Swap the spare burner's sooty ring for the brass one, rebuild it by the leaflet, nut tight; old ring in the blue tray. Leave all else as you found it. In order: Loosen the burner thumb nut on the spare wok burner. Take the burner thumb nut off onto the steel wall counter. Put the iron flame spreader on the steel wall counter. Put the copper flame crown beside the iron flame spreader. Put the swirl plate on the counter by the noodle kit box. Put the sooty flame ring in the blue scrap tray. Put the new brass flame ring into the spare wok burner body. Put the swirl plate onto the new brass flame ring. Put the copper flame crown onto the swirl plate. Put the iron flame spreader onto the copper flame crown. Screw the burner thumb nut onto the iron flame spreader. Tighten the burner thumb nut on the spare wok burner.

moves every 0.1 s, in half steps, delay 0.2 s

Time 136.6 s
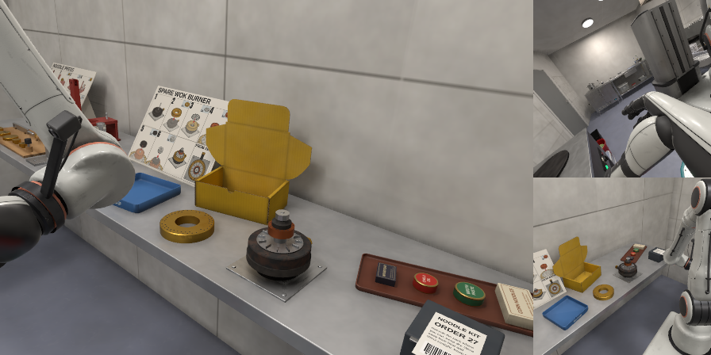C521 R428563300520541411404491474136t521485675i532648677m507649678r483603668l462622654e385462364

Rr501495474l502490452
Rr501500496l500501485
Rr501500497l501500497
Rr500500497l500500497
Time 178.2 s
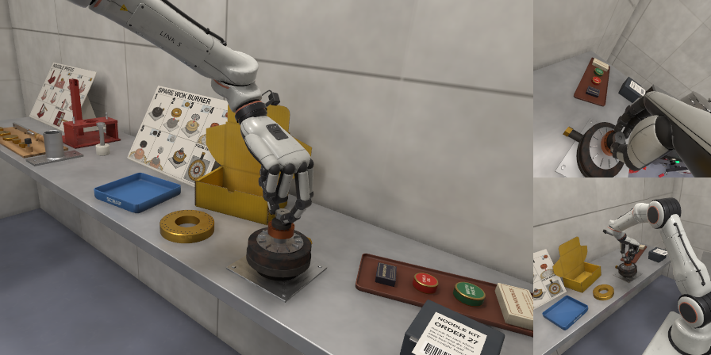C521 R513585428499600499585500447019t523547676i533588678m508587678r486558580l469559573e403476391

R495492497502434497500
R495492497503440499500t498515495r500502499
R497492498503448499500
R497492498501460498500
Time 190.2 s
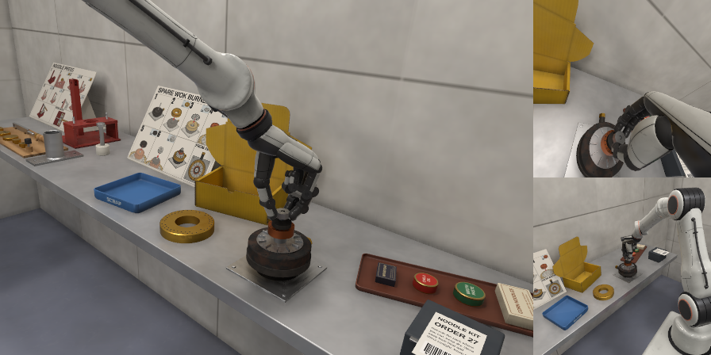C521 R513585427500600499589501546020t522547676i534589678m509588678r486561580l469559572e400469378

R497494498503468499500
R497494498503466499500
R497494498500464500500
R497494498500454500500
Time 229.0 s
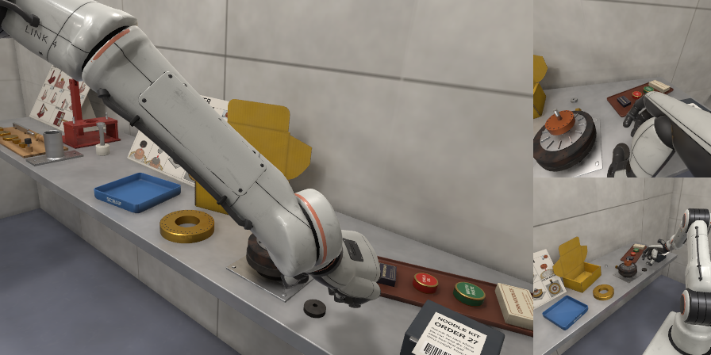C521 R530603396481583552594500534028t524532655i523601657m509562604r486558590l469556581e428492355

Rt500497505i499505507l500500502
Rt500485517i497520518l500499502
Rt500469521i498536519
Rt499463513i500533510r500499501
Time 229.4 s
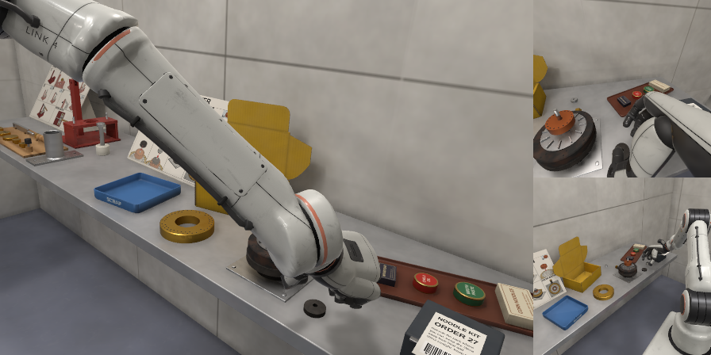C521 R530603396480583552594500534033t524529659i522606663m509562605r486558593l470556584e428492355

Rt499472503i501522500
Rt498486499i501509498
Rt499494499
hold
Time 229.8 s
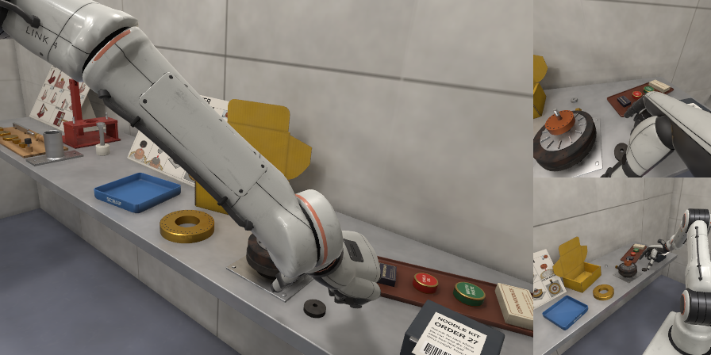C521 R530603396480583552594500534094t523488676i521646677m509562605r486557594l469555585e428492355

hold
Rt500499500
hold
hold
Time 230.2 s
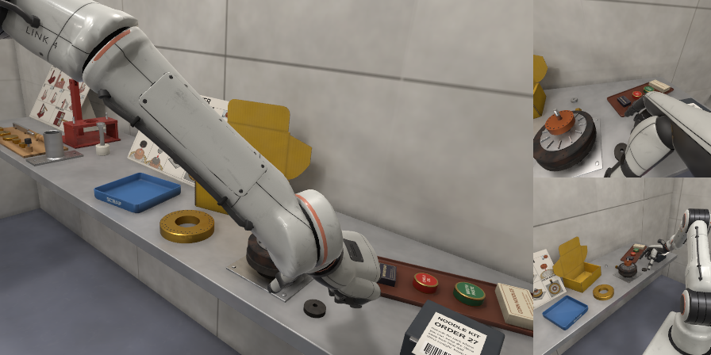C521 R530603396480583552594500534099t522485675i521648676m509562605r486557594l469555585e428492355

hold
hold
hold
hold
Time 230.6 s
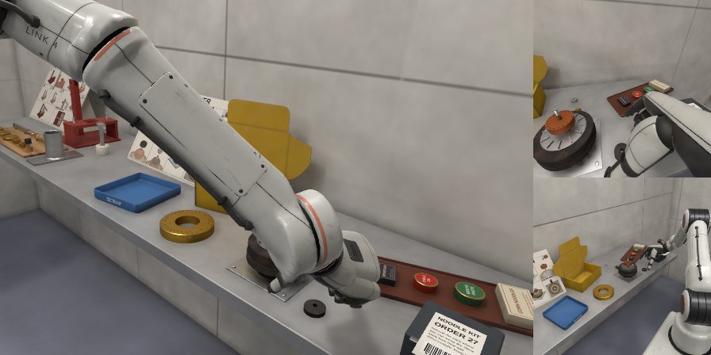C521 R530603396480583552594500534099t522484675i521648676m509562605r486557594l469555585e428492355

hold
hold
hold
hold
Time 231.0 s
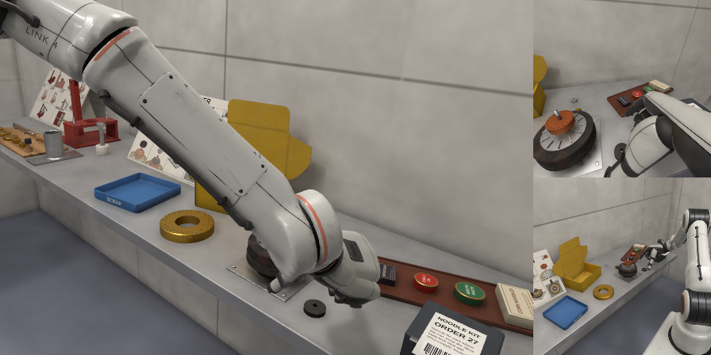C521 R530603396480583552594500534099t522484675i521648676m509562605r486557594l469555585e428492355

hold
hold
hold
hold
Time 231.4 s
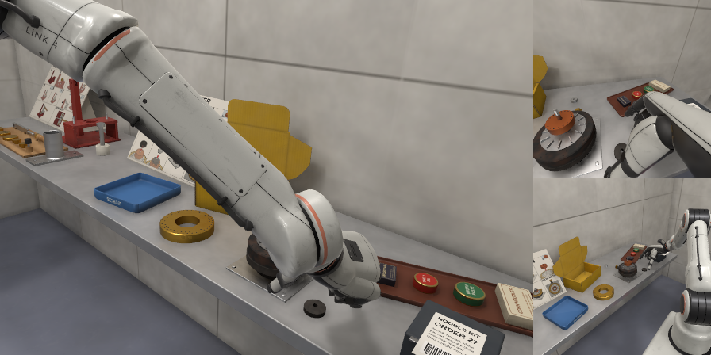C521 R530603396480583552594500534099t522484675i521648676m509562605r486557594l469555585e428492355

hold
hold
hold
hold
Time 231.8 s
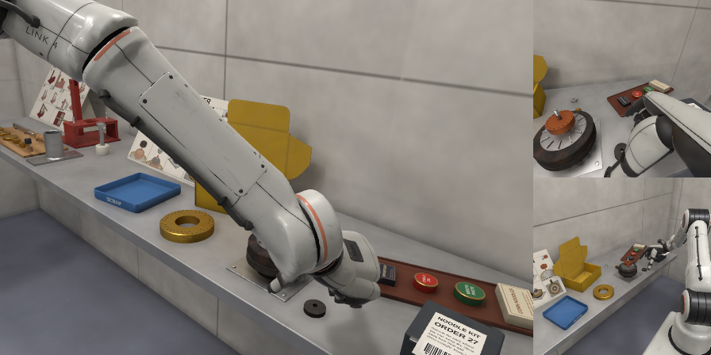C521 R530603396480583552594500534099t522484675i521648676m509562605r486557594l469555585e428492355

hold
hold
hold
hold
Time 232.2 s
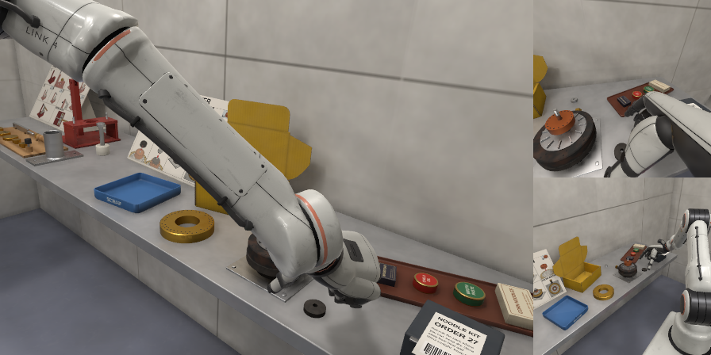C521 R530603396480583552594500534099t522484675i521648676m509562605r486557594l469555585e428492355

hold
hold
hold
hold
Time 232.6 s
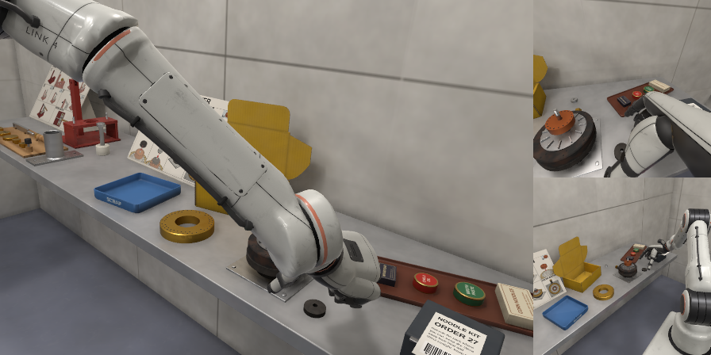C521 R530603396480583552594500534099t522484675i521648676m509562605r486557594l469555585e428492355

hold
hold
hold
hold
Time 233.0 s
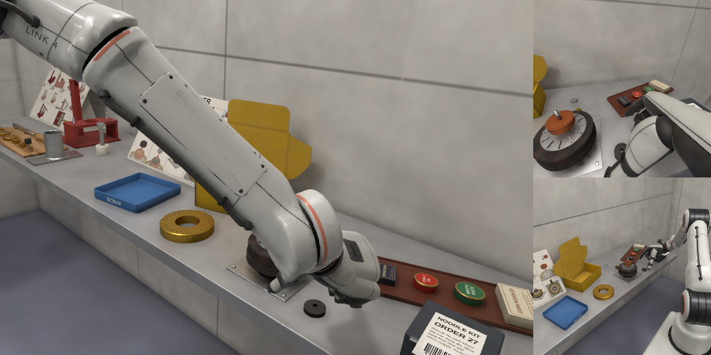C521 R530603396480583552594500534099t522484675i521648676m509562605r486557594l469555585e428492355

hold
hold
hold
hold
